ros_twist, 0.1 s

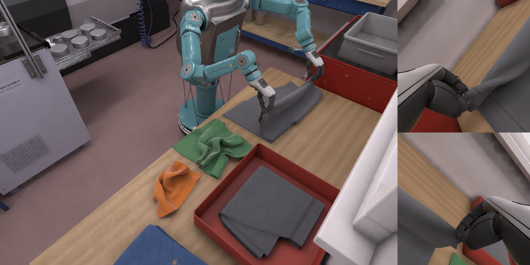R 664 -356 156, 14 -4 -99, 99 -2 14, 0, tips 15 45 122, 20 58 125, 4 55 124. L 677 84 103, 15 1 -99, -97 18 -14, 2, tips 18 -42 123, 22 -59 125, 5 -59 124. Base. Camera 1023 -1121 867, -47 48 -74, 71 70 0

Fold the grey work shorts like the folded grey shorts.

right_twist: {linear: {x: -0.052, y: -0.005, z: -0.033}, angular: {x: 0.02, y: -0.03, z: 0.07}}
right_gripper: {position: 0.000}
right_thumb: {thumb_x: 0.000, thumb_y: 0.000, thumb_z: 0.000}
right_index: {index_x: 0.000, index_y: 0.000, index_z: 0.000}
right_middle: {middle_x: 0.000, middle_y: 0.000, middle_z: 0.000}
left_twist: {linear: {x: -0.031, y: -0.004, z: -0.016}, angular: {x: -0.03, y: -0.03, z: 0.05}}
left_gripper: {position: 0.000}
left_thumb: {thumb_x: 0.000, thumb_y: 0.000, thumb_z: 0.000}
left_index: {index_x: 0.000, index_y: 0.000, index_z: 0.000}
left_middle: {middle_x: 0.000, middle_y: 0.000, middle_z: 0.000}
cmd_vel: {linear: {x: 0.000, y: 0.000}, angular: {z: 0.00}}
